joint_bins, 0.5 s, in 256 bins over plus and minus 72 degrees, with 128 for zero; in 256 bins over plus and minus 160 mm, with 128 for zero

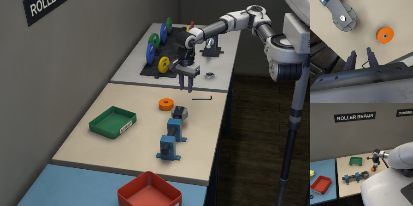R joints 87 101 -87 124 -80 86 -19, 606 -166 133, 1 0 -100, 82 -58 1, 32. Torso joints 673. Base. Camera 674 1361 984, 4 -86 -52, -100 -2 -5

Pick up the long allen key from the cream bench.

147 125 119 125 121 123 170 74 128 128 128 128
